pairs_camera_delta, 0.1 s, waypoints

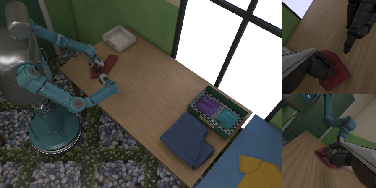R -284 -91 1866, -22 20 95, -39 -91 10, 0, tips 33 78 94, 29 110 122, 6 40 64. L -344 -174 1955, -38 62 68, -87 1 -50, 3, tips 17 -39 123, 21 -57 125, 4 -58 125. Base. Camera 1538, 3 -58 -82

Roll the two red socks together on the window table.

R: position x=+0 y=+0 z=+0 thumb thumb_x=+0 thumb_y=+1 thumb_z=+0 index index_x=+0 index_y=+0 index_z=+0 middle middle_x=+0 middle_y=+0 middle_z=+0 | L: position x=+6 y=-1 z=+2 rotation rx=+3.6 ry=+9.3 rz=-6.4 grip=+16 thumb thumb_x=-2 thumb_y=+10 thumb_z=+1 index index_x=+0 index_y=-6 index_z=+1 middle middle_x=+0 middle_y=-5 middle_z=+1 | base forward=+0 left=+0 turn_left=+0.0
